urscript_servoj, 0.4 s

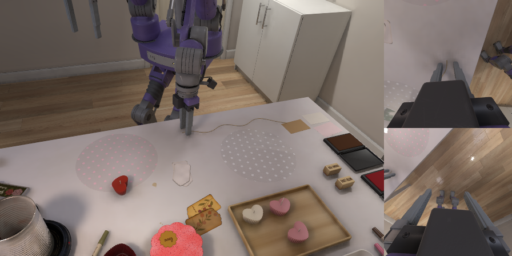R joints -22 31 64 -4 80 22, 519 32 271, 0 0 -100, 0 -100 0, 80. L joints 19 33 111 4 80 -53, 500 368 14, 0 -1 -100, -54 -84 0, 26. Torso joints 216. Camera 1115 667 583, -70 -32 -64, -44 90 5
servoj([-0.3813, 0.5399, 1.1221, -0.0672, 1.4048, 0.3861]) # right
rq_move(0) # right
servoj([0.3381, 0.5705, 1.9388, 0.0651, 1.4033, -0.9182]) # left
rq_move(173) # left
set_torso([0.216])

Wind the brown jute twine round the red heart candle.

servoj([-0.3818, 0.5438, 1.1201, -0.0676, 1.4056, 0.3867]) # right
servoj([0.3382, 0.5784, 1.9474, 0.0655, 1.4040, -0.9183]) # left
